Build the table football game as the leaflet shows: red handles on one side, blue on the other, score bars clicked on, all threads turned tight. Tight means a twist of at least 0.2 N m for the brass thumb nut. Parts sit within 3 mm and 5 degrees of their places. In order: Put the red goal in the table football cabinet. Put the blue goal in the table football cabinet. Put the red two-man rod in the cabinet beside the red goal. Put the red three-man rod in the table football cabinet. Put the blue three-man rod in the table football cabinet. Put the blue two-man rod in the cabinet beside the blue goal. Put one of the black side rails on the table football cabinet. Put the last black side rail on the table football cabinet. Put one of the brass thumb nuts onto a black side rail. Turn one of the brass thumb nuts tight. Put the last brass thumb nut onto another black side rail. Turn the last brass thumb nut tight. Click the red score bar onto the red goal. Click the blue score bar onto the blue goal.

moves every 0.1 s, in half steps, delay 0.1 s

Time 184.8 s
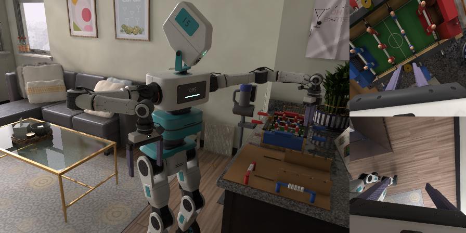C520 R473649492500600500425500434128e401580514 L696640615501600500574500567035e629576651

L500500500499500502465
hold
hold
hold
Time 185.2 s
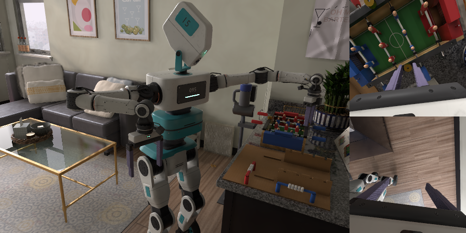C520 R473649492500600500425500434128e401580514 L696640615500600499573500568035e629576650

hold
hold
L498500499500508500500
L498500499500546500500
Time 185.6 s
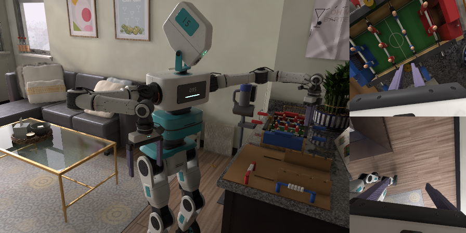C520 R473649492500600500425500434128e401580514 L696640615500600500575500566025e629576650

L498500499500586500500
L498500499500604500500
L498500499500608500500
L500500500500608500500
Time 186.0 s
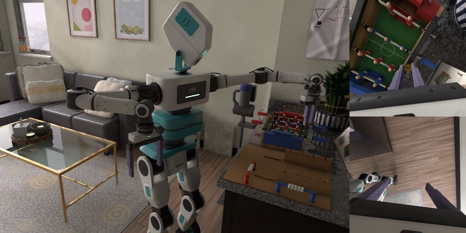C520 R473649492500600500425500434128e401580514 L696640615500600500600500509025e629577650

L500500500500606500500
L500500500500606500500
L500500500500606500500
L500500500500606500500
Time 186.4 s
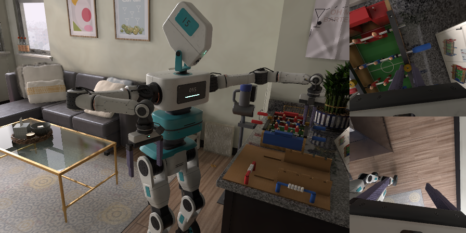C520 R473649492500600500425500434128e401580514 L696640615500600500575500433025e629578651

L503500499500608500500
L503500499500608500500
L503500499500606500500e500494496
L503500497500606500500
